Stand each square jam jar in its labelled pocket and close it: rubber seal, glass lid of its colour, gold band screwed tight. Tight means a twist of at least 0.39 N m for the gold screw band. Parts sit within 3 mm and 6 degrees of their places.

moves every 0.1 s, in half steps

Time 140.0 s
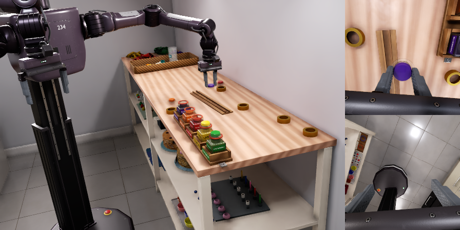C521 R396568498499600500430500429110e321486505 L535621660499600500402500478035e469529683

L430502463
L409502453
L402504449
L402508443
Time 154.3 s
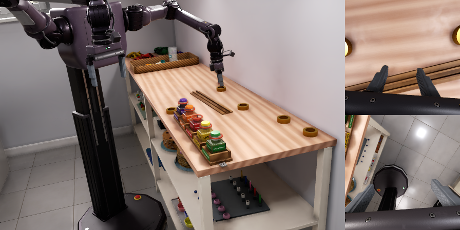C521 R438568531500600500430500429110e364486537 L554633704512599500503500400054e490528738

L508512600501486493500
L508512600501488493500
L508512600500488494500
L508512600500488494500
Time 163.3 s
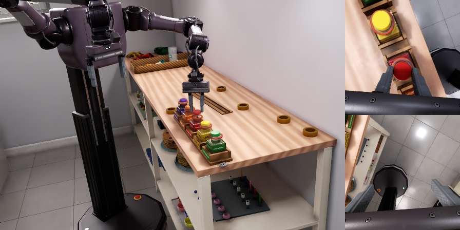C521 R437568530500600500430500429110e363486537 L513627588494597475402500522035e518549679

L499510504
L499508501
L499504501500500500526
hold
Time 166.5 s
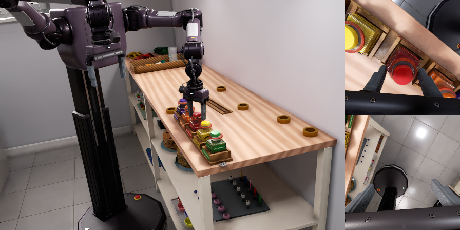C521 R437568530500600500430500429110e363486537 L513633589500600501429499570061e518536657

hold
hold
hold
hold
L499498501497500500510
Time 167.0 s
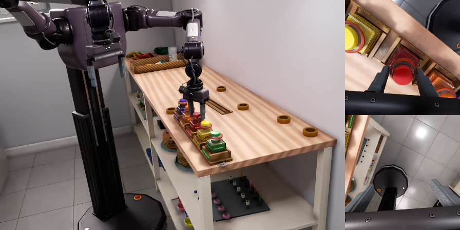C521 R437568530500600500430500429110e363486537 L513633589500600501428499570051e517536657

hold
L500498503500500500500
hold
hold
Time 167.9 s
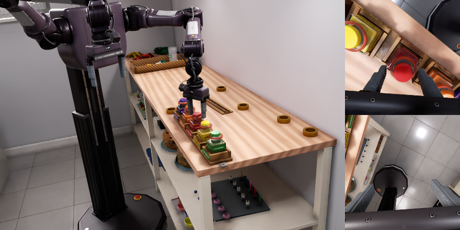C521 R437568530500600500430500429110e363486537 L513629588499600500428500570061e518535657

Re507500499 L505440527500496500500e507450521
L512446554500494500500e512460551
Re508498500 L522468578500490500500e513482572
L528492597500486500500e511498589
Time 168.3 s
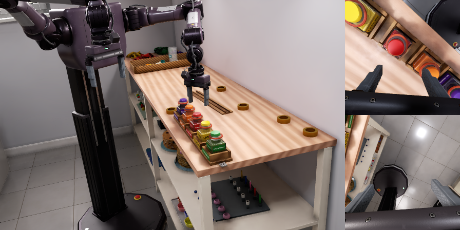C521 R437568530500600500430500429110e363487537 L517620601500600500424500565076e520527669

L529506602500486500500e504504588
L529516602501488501500e500506589
L529516599500488500500
L526516599500488500500
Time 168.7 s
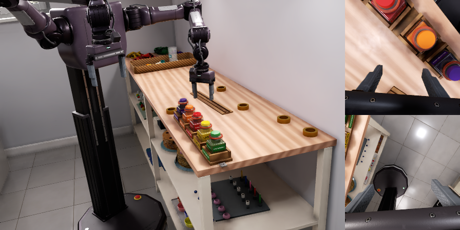C521 R438568530500600500430500429110e364486537 L524624624500600500418500557076e520528690

L525516600500486500500
L528514600501486499500
L528514600501488499500
L526516599500488500500
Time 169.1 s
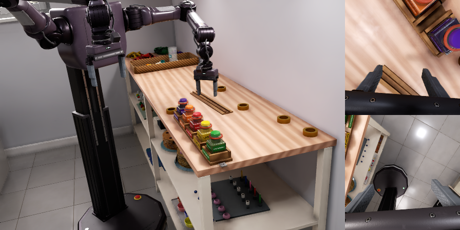C521 R438568530500600500430500429110e364486537 L530627646500600500413500549076e514530710

L526516599500488500500
L528514600501486501500
L526514599500486500500
L526516599501488499500
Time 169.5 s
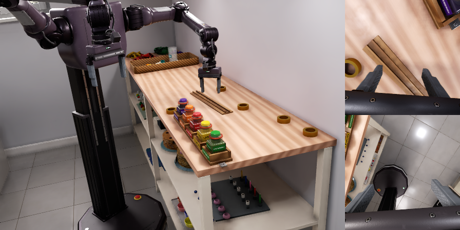C521 R438568530500600500430500429110e364486537 L537631668499600499408500540076e504531725

L526516599501488499500
L526514599500486500500
L526514599500486500500
L526514599501488499500e472504523
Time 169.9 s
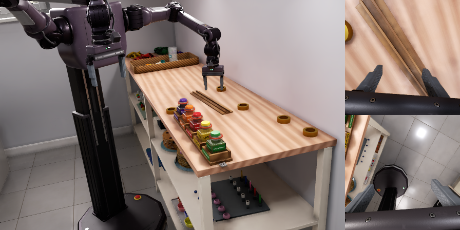C521 R438568530500600500430500429110e364486537 L543635690499600500405499530076e496531734

L528514597501488499500e478508517
L526514596500486500500e482504513
L526514596500486500500e487500507
L526514599501488499500
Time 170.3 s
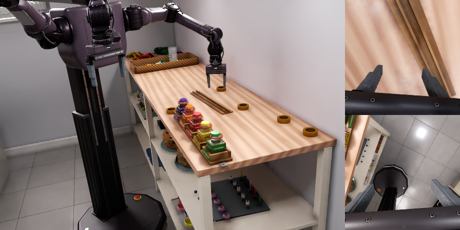C521 R438568530500600500430500429110e364486537 L550639712499600500402499520076e491532738

L526514599501488499500
L526514599500486500500
L528514597500486500500
L526516596501488499500
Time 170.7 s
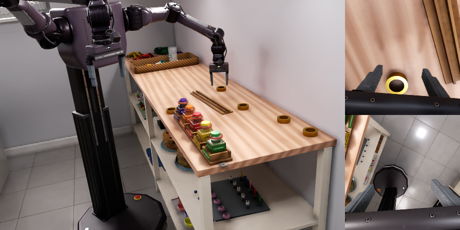C521 R438568530500600500430500429110e364486537 L556643734499600500401499511076e493532736

L524518587501488499500
L519516572501490499500
L510508541
hold
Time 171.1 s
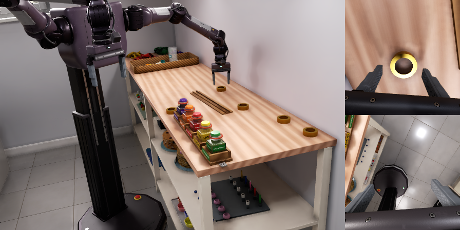C521 R438568530500600500430500429110e364486537 L560646746499600500400499505076e499533731

hold
hold
hold
hold
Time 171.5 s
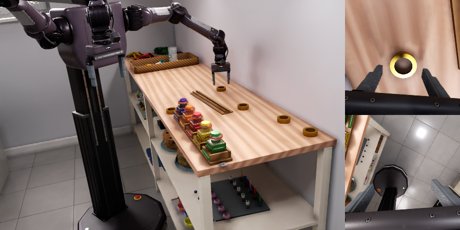C521 R437568530500600500430500429110e364486537 L560646746500600500400500505076e499533731

hold
L496498499
hold
hold
hold
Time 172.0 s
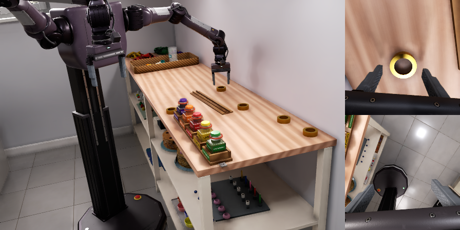C521 R438568530500600500430500429110e364486537 L560646746500600500400500505076e498533731

L494512500
L493528499
L494528497
L496522499
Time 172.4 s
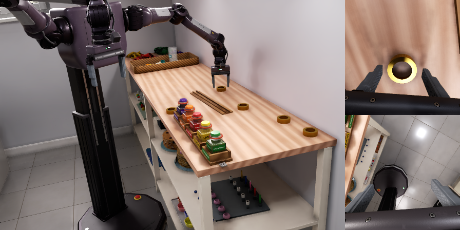C521 R438568530500600500430500429110e364486537 L559651746499600500400499505076e501534729

L497518500
L497514500
L496508499
hold
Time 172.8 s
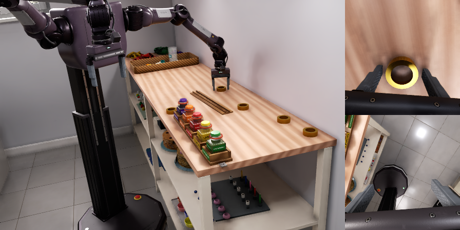C521 R438568530500600500430500429110e364486537 L559654746499600500400499505076e502535727

hold
L497496500499500499460
L497496500499500499460
L497498500500500500460
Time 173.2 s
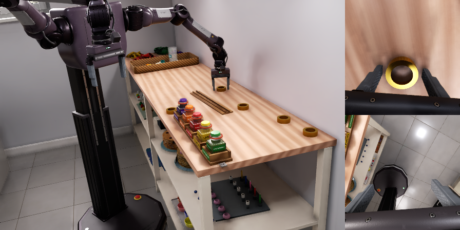C521 R438568530500600500430500429110e364486537 L559654746500600500400500505070e502535727

L497498500500500500460
L497498500500500500460
L497498500500500500490
L497498500500500500490
L497498500500500500490
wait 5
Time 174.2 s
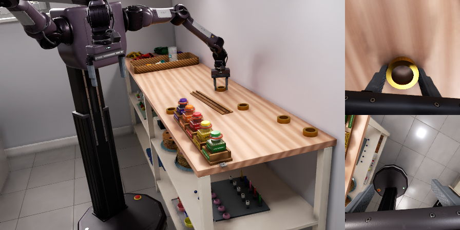C521 R438568530500600500430500429110e364486537 L559654746500600500400500505057e502535727

L493466490500496500500
L487436473500494500500
L471438444500490500500
L461452417500488500500
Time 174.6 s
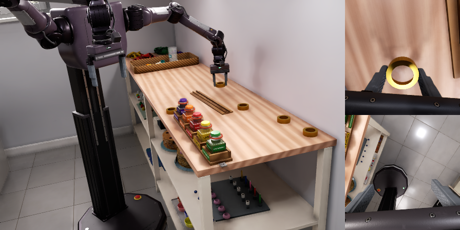C521 R438568531500600500430500429110e364486537 L557645739500600500400500500057e494532735

L458464403500486500500
L457472399499486501500
L457478399499486501500
L458478400500486500500
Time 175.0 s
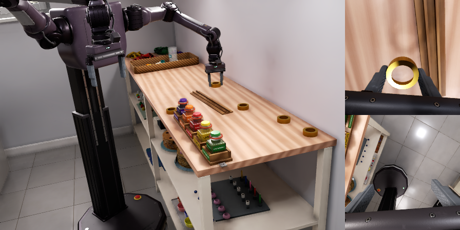C521 R438568530500600500430500429110e364486537 L548639717500600500401500490057e488531740

L457478401500486500500
L457478401499486501500
L458476400499486501500
L457476399500486500500
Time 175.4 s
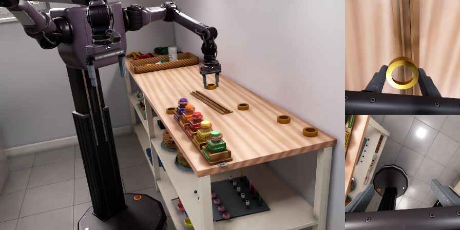C521 R438568530500600500430500429110e364486537 L539634695500600500402500479057e489531739

L457478401500486500500
L457480401500484500500
L458478400500484500500
L455478400499486501500
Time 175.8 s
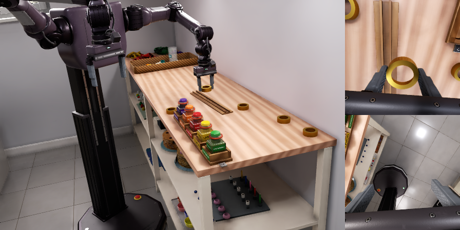C521 R438568530500600500430500429110e364486537 L530629673500600501405500468057e497531732

L457478401499486501500
L457478401500486500500
Re506500500 L457476401500486500500e556494423
L455476400500484500500e554488416
